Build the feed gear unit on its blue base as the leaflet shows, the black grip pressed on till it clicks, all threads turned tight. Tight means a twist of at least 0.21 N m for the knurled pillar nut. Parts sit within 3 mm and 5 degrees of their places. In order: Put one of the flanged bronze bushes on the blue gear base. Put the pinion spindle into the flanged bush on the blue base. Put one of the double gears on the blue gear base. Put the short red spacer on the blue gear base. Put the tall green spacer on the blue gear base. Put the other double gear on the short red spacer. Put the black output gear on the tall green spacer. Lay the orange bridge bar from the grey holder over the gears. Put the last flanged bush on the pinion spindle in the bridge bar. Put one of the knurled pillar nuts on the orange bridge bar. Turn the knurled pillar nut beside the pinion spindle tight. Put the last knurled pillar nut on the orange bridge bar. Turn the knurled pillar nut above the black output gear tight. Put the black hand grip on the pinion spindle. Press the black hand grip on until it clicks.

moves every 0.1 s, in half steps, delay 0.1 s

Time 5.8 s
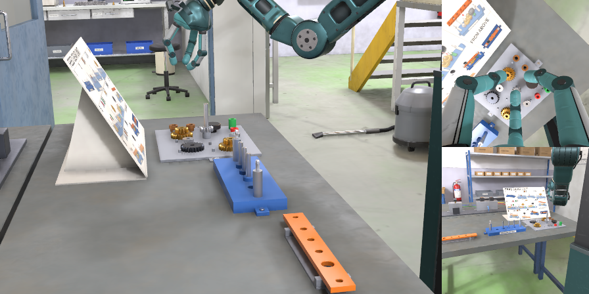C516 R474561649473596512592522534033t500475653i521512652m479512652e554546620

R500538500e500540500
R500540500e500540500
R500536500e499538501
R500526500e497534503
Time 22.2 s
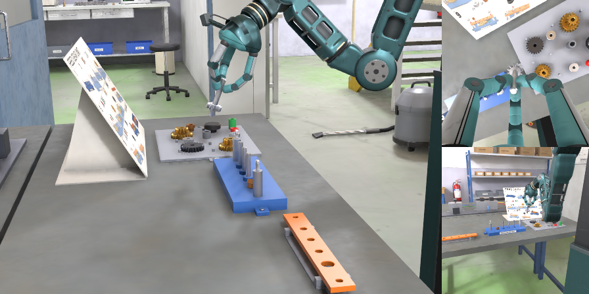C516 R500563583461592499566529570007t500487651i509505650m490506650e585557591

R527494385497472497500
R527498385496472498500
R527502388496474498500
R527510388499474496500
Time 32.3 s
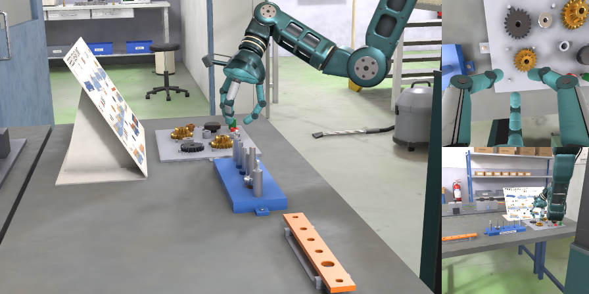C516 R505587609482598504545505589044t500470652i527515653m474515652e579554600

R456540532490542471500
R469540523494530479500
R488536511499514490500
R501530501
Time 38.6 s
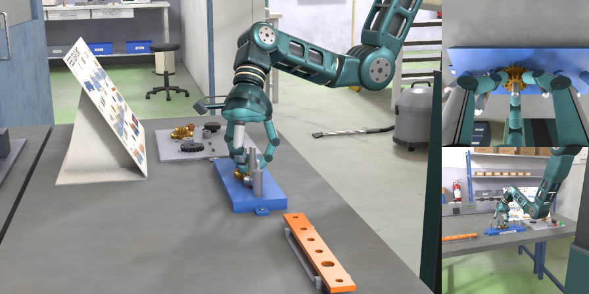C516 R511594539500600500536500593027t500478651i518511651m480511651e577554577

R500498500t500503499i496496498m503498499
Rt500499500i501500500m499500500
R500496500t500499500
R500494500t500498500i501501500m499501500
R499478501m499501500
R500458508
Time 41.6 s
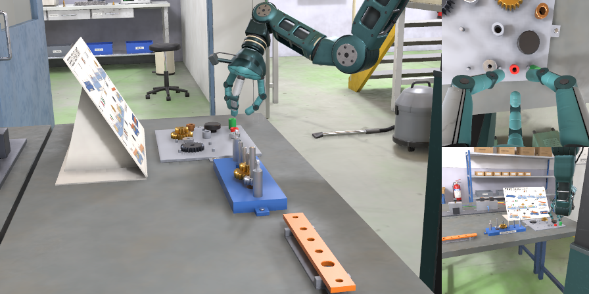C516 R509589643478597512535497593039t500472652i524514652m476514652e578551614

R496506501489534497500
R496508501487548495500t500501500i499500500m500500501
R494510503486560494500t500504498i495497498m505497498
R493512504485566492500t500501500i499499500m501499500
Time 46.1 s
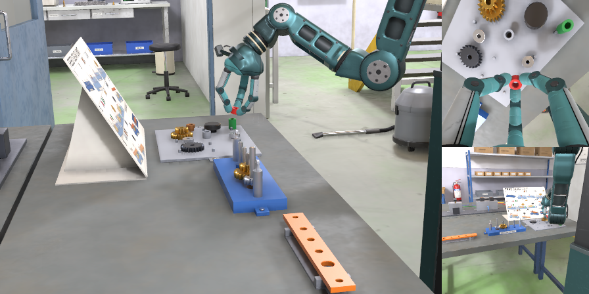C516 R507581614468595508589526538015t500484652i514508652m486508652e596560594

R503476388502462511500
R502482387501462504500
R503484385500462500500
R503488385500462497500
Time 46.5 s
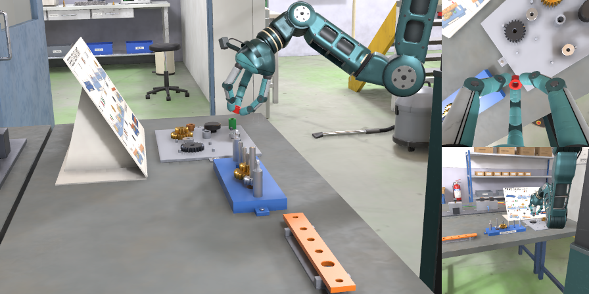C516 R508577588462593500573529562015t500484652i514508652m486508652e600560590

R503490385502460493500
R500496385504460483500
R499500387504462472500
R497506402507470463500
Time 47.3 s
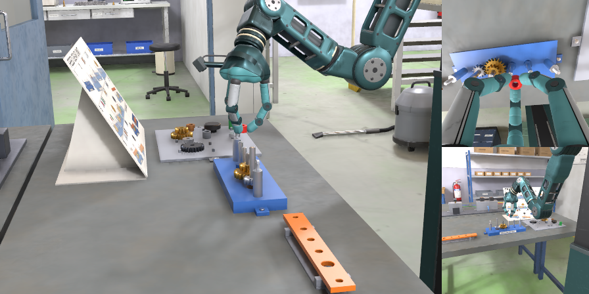C516 R509579551498600499546502589015t500484652i514508652m486508652e574553580

Rt500513493m515490491
R501500501500500500500
hold
hold
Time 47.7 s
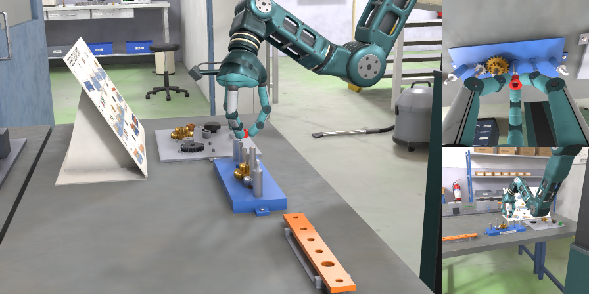C516 R509580550502600500545500589015t500484652i514508652m486508652e573552580

R500516500499500501500
R501530499497500500500
R501530499i486491492m515490491
R500526500i486491492m515490491
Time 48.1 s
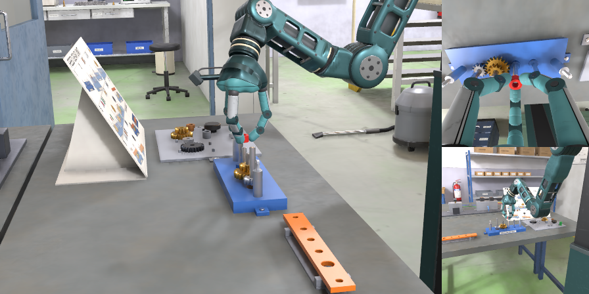C516 R509584550502600499545500589015t500484652i514508652m486508652e575553580

R500534500i486491492m515490491
R500542500i486491492m515490491
R500536500i486491492m515490491
R500524500i486491492m515490491
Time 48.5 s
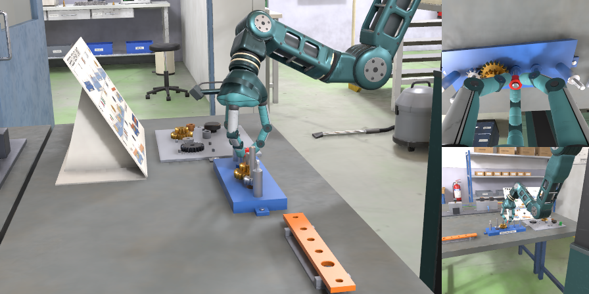C516 R509592550502600499545500589015t500484652i514508652m486508652e577554581

R500512500i486491492m515490491
Ri486491492m515490491
Ri486491492m515490491
Ri486491492m515490491
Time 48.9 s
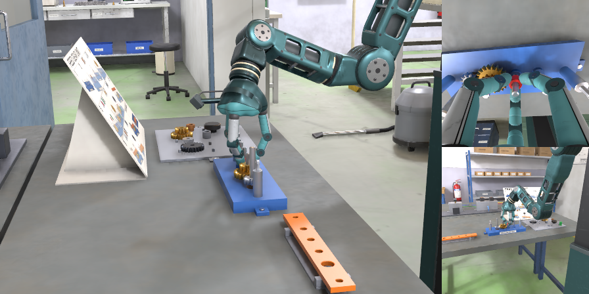C516 R509594550502600498545501589015t500484652i514508652m486508652e578555581

Rt500510495i489493494m511492493
Rt500503498i496497498m504497498
R500498500t500499500i501500500m499500500
Rt500499500i501501500
R499494499t500499500i501501500m499501500
R500480500t500498500i502501500m498501500
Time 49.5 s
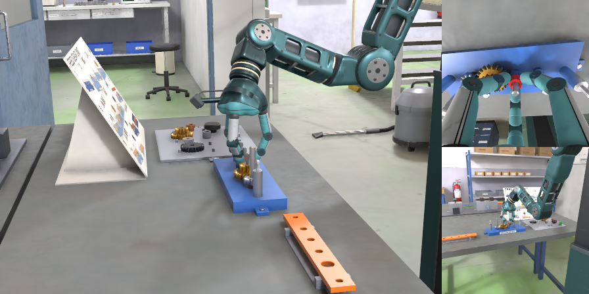C516 R509593550502600498545501589019t500482652i516509652m484509653e578554581

R498462504t500496500i504502500m496502500
R499440520499504501500t500496500m496502500
R500426541498512504500t500497500
R500432571497520514500
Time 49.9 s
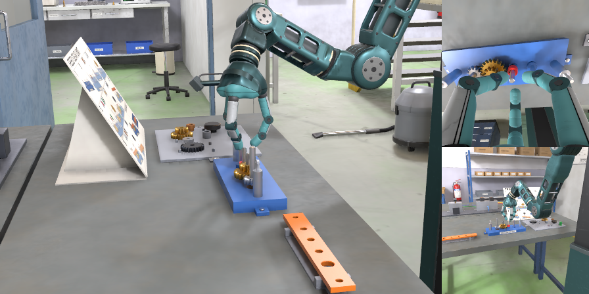C516 R509581554500600498548502587028t500478652i519511652m481511653e576554582

R502448596496528525500
R504468608494532535500
R504482613494534538500
R502492615499536534500
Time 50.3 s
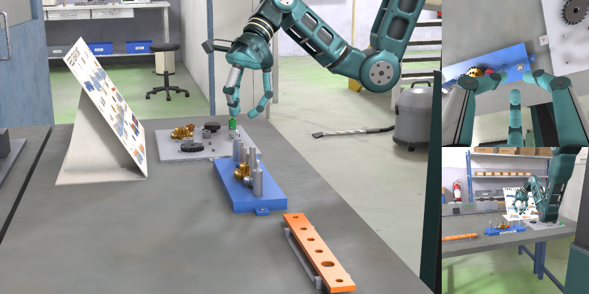C516 R509573577475597496565520574029t500477652i519511652m480511653e589558590

R500500612500536527500
R497506612501536516500
R497510612500536506500
R495514613501534501500
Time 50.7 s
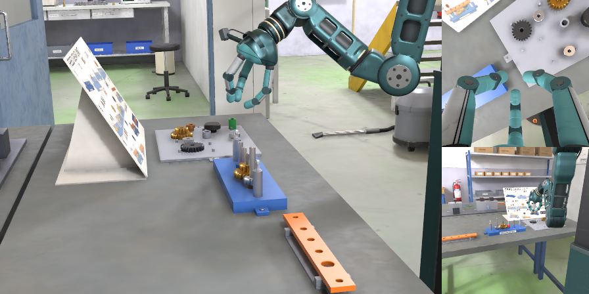C516 R508573602462593504579530554029t500477652i519511652m480511653e598560592

R497518612501532501500
R498518613500532500500
R498520610501532499500
R497524609502532496500
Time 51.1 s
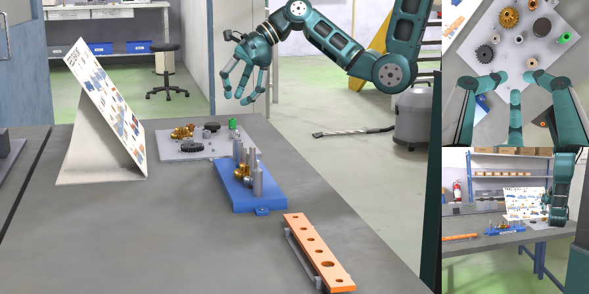C516 R508577627464593512589530533029t500477652i519511652m480511653e595559596

R496526607498530491500
R496528602495526488500
R498528589493522487500
R497526565493516490500
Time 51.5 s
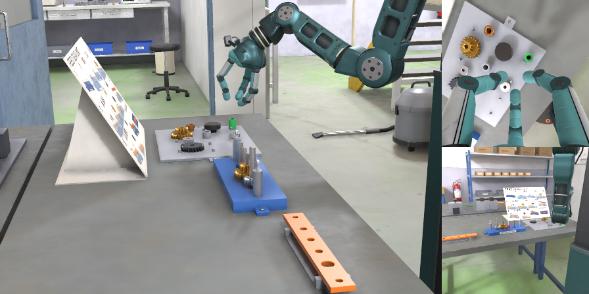C516 R508584649475596515596524513029t500477652i519511652m480511653e588556605

R498520540496510493500
R499510517
hold
hold
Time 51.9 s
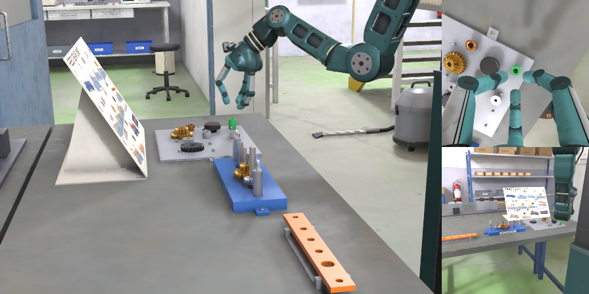C516 R507586654478597514598521508029t500477652i519511652m480511653e585555608

hold
hold
R491520505487504482500
R483540511477508467500
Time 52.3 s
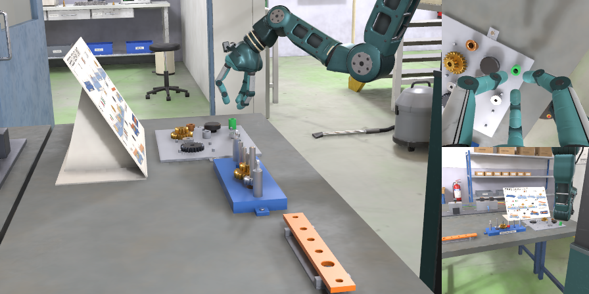C516 R507588655484598510599516507029t500477652i519511652m480511653e583554610

R484544509480506469500
R491544505487504480500
R497538503
R500528500499500499500
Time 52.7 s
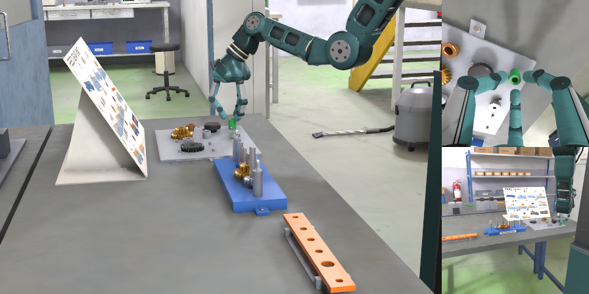C516 R505598656500600500600500502029t500477652i519511652m480511653e574548616

R503516497
hold
hold
hold
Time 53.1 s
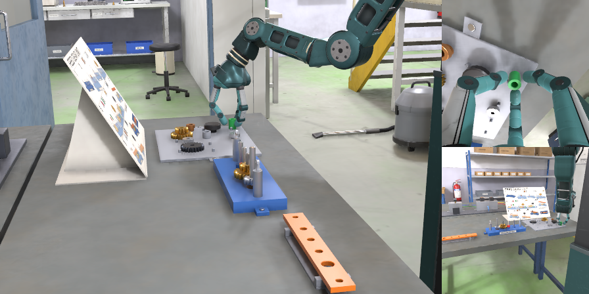C516 R505600656500600500600500502029t500477652i519511652m480511653e574548616

Rt500503500i498499500m503498500
Rt500505500i496498500m505497500
hold
Rt500505500i496498500m505497500
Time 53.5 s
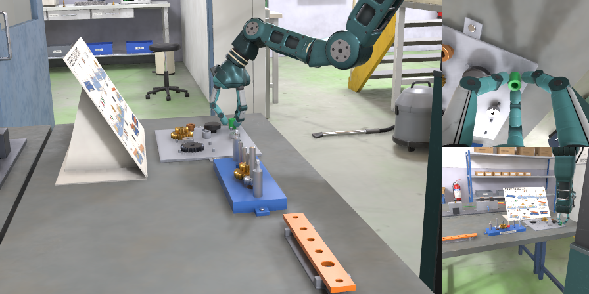C516 R505600656500600500600500502021t500482652i517510652m484509653e574549616

Rt500505500i496498500m505497500
Rt500501500i498499500m501499500
Rt500504498i494496497m507496496
Rt500509495i488493493m513493492
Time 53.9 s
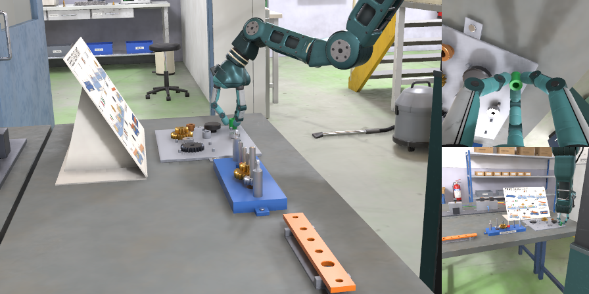C516 R505600656500600500600500502017t500483653i515509653m486508653e574549616

Rt500513493i483490490m517490489
Rm516491491
Ri484491491
hold
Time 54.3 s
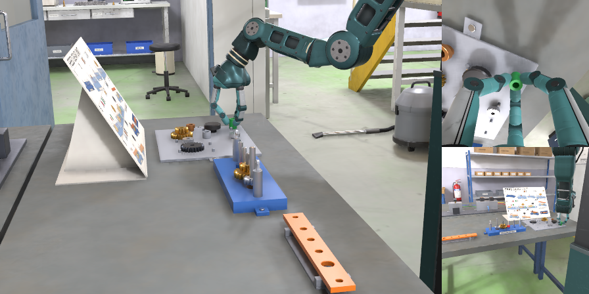C516 R505600656500600500600500502015t500484652i515508652m487507652e574549616

hold
R500482492500498500500
R499466479501494501500
R502454452505486509500
R506448424511478517500
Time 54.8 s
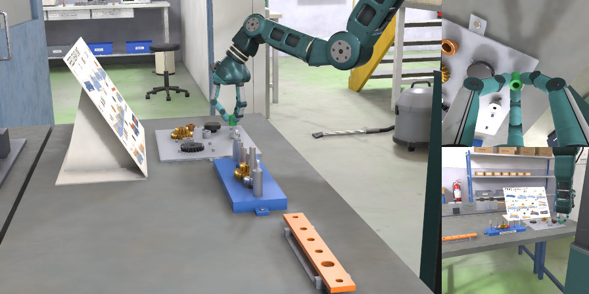C516 R505595653499600501600501506015t500484652i515508652m487507652e576550613

R508448403514472527500
R509454394518468535500
R509460391518464535500
R507464390514462530500
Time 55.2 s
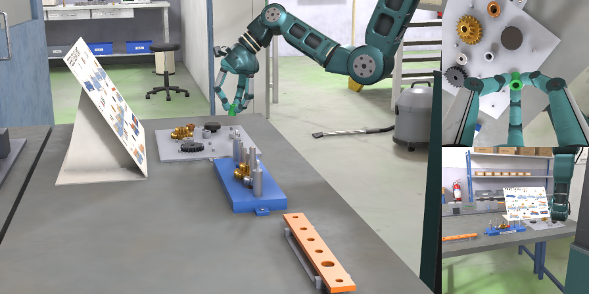C516 R506584632476596510594520529015t500484652i515508652m487507652e591558599

R506468388508462517500
R504472390503460506500
R502474390503458500500
R502478387503458497500
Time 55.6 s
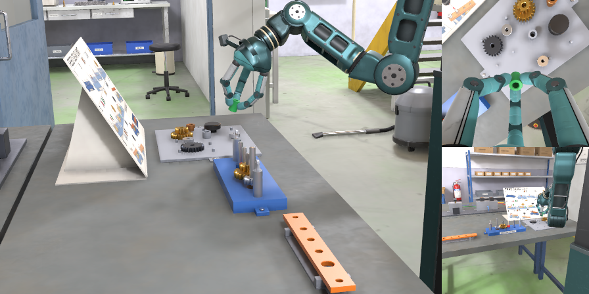C516 R507577607462592507578528556015t500484652i515508652m487507652e597560593

R503480385503458497500
R503484385503456494500i484490490m514492492
R502490387504456483500
R500498388505458470500
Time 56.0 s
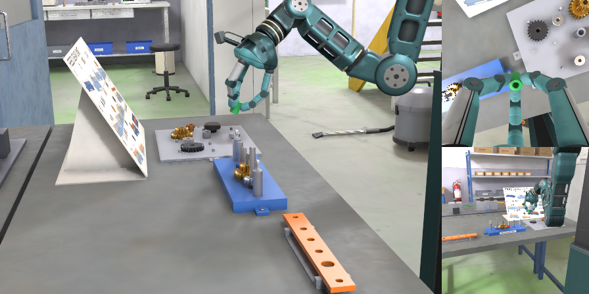C516 R508573582465594498557523579015t500484652i514508652m487507652e591559590

R498510404506464462500
R498518421507470461500
R498524448507480466500i485490491
R500526473505490476500i485490491
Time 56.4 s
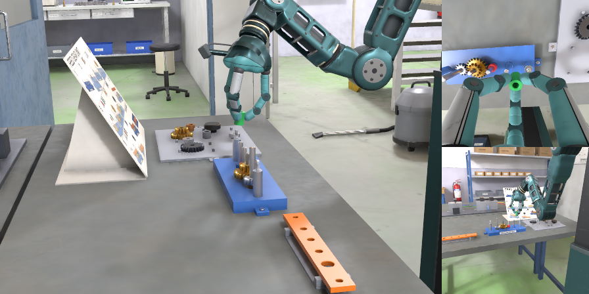C516 R508576562492600498538505592015t500484652i514508652m487507652e574553585

R500516492502498487500i485490491
R500504500500500497500i485490491
Ri485490491
Ri485489491
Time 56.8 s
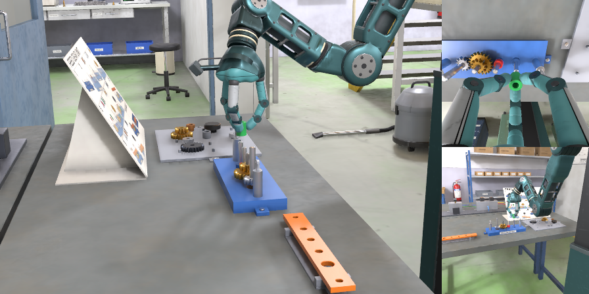C516 R509579560500600500536500593015t500484652i514508652m487507652e572552584

R500502500i485489491
R497512500i485489490
R496524501i485489490
R499530501i485489491
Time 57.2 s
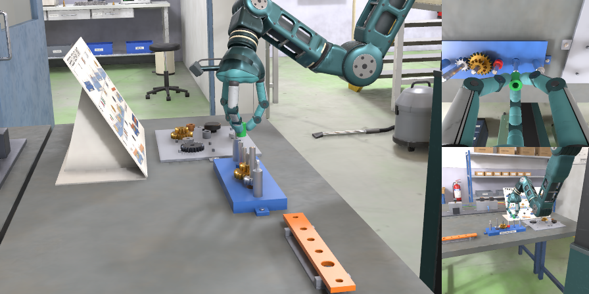C516 R508581560500600500536500593015t500484652i514508652m487507652e573553584

R500532500i485489491
R500544500i485489491
R500552500i485489491
R500542500i485489491
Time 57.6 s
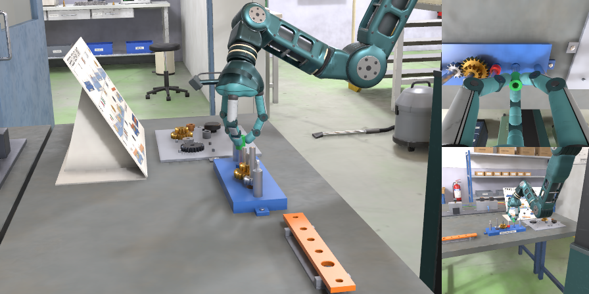C516 R508589560500600500536500593015t500484652i514508652m487507652e576554584

R500526500i485489491
R500514500i485489491
R500504500i485489491
Ri485489491
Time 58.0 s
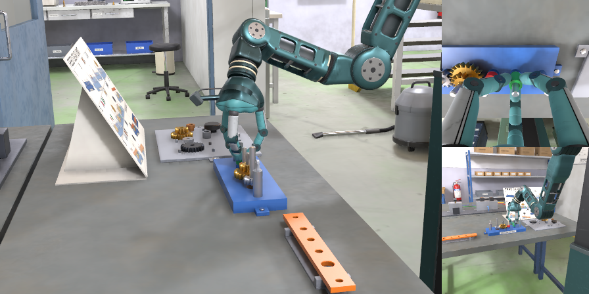C516 R508595560500600500536500593015t500484652i514508652m487507652e577555585

Ri485489491
Rt500509495i489491493m511494494
Rt500503499i496497498m504498498
R500498500t500499500i501500500m499500500
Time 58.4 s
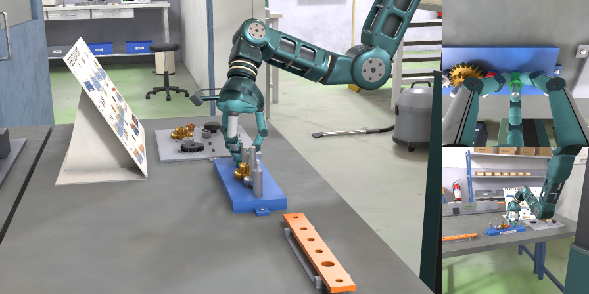C516 R508594560500600500536500593016t500484652i515508652m487508652e578555585

R500496500t500499500
R500494500t500498500i501501500m499501500
R499480501500502500500t500498500i502501500m498501500
R497460508500504500500t500495500i505503500m494503500
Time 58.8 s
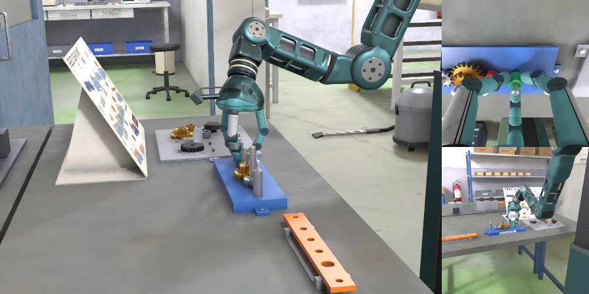C516 R508592560500600500537500593020t500481652i517510652m485509652e577554585

R489440526498508504500t500489500i510506500m490506500
R480428546498516510500i508505500m490506500
R472432572495524521500
R467448591493530534500m497502500
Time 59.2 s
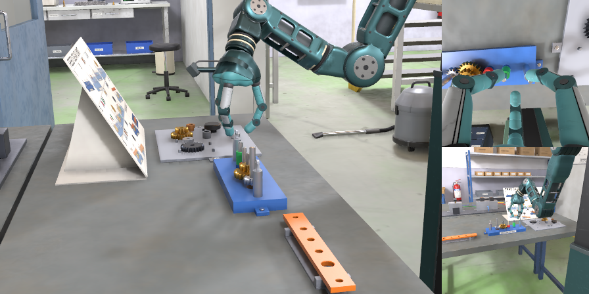C516 R504578570491600498547506588042t500471652i525515652m475515652e575554588

R462468600494534541500
R459482603497534541500
R458492604500532533500
R456502606501532521500
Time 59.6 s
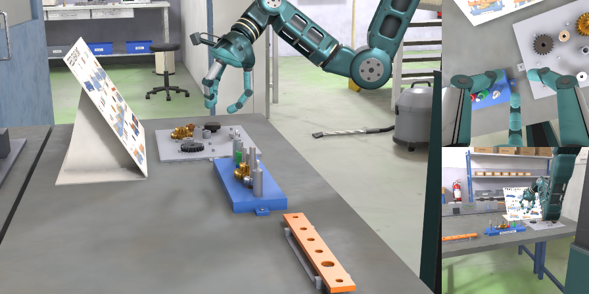C516 R494573593463593501563525573043t500470652i526515652m474515652e582556594

R453510606500530511500
R450516606500528506500
R450520606500528497500
R456526603498528491500
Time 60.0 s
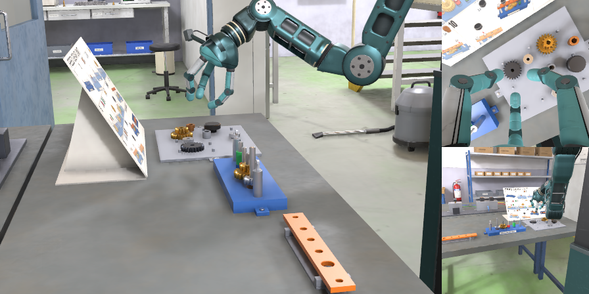C516 R482577619462592509579527555043t500470652i526515652m474515652e577554601

R458532593496524487500
R461538582495520486500
R474536557495512488500
R486530529496506490500
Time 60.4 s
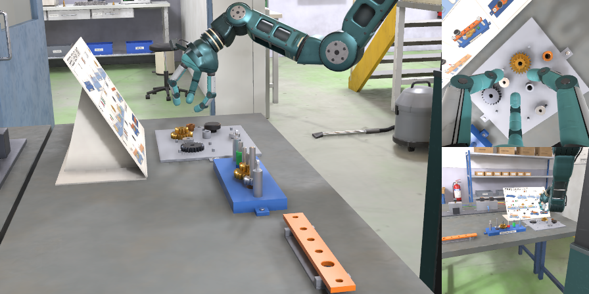C516 R476584634471595510587522544043t500470652i526515652m474515652e567547609

R495516510
R499504501
hold
hold
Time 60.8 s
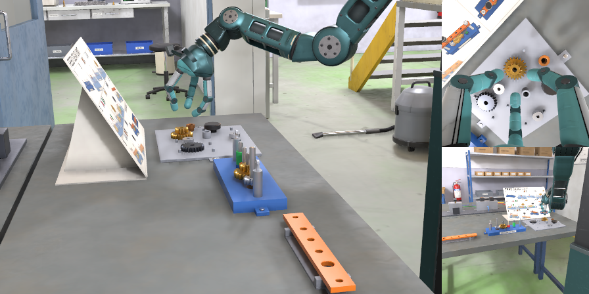C516 R475586636473596509588520543043t500470652i526515652m474515652e565545610

R494508500495512491500
R487518504487524480500
R480526505483534472500
R480534505484538468500
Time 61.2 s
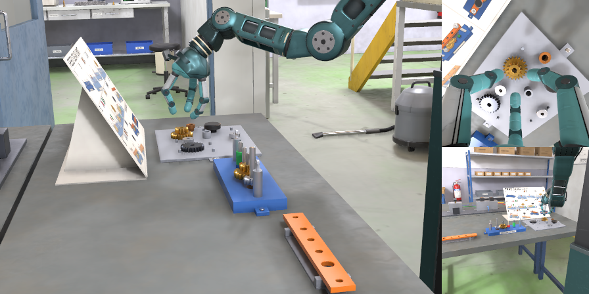C516 R473590636487599504596511527043t500470652i526515652m474515652e558540612

R484534504488530475500
R493528501495518486500
R500524500
R501520499
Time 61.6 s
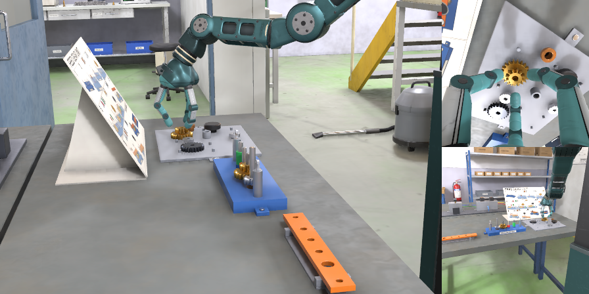C516 R472596637501600500599499512043t500470652i526515652m474515652e550531614

R501518499
R500516500
hold
R500504500
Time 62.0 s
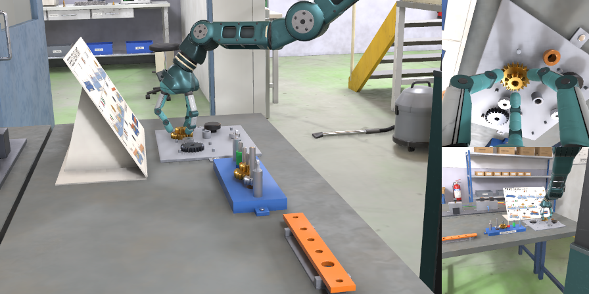C516 R472599636500600500599500512043t500470652i526515652m474515652e549531614

hold
hold
Rt500502500i498499500m502499500
Rt500505500i496498500m504498500
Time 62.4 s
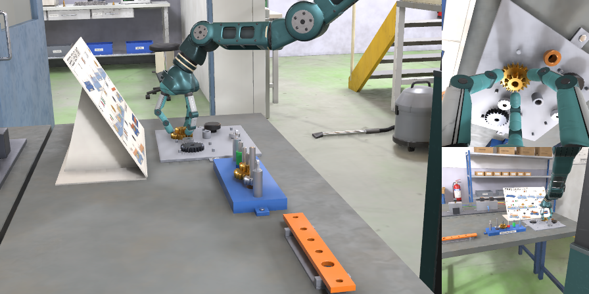C516 R472600636500600500599500512043t500471652i526515652m474515652e549531614

Rm504498500
Rt500505500i496498500m504498500
Rt500505500i496498500m504498500
Rt500505500i496498500m504498500
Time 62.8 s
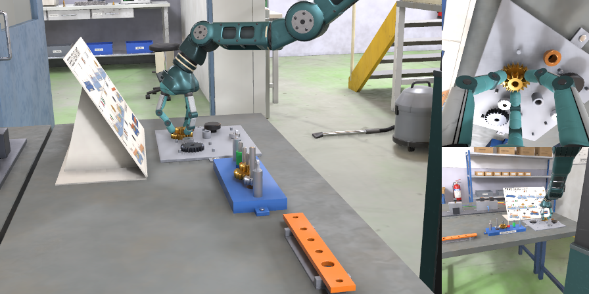C516 R472600636500600500599500512032t500476653i521512652m479512652e549531614

Rt500499500i496498500m504498500
Rt500503499i496498499m504498499
Rt500509496i489494495m511494495
Rt500515493i483490490m517490490
Rt500516492i481489489m519489489
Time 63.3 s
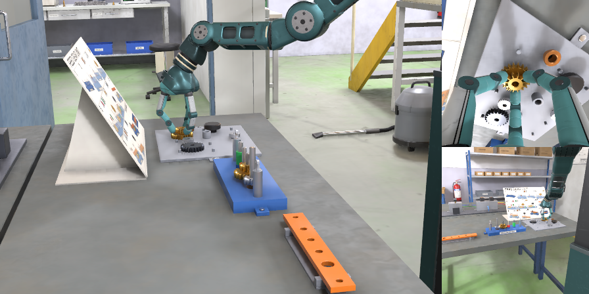C516 R472600636500600500599500512026t500479652i519511652m481511652e549531614

Rt500515493m518490490
Ri483490491
Rt500514494
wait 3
R502480496
R505460487500496500500
R513444469501490507500
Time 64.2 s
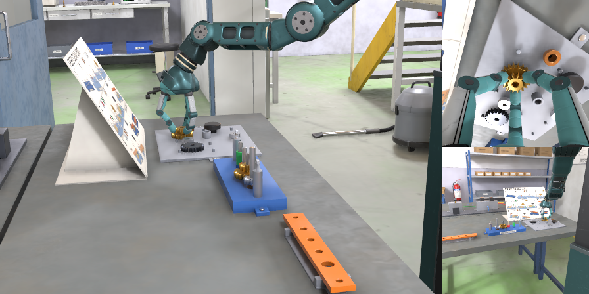C516 R472597636500600500599500512026t500479652i519511652m481511652e551533613

R523434451504486513500
R532438435506482521500
R536446426510480532500
R540454417511476536500
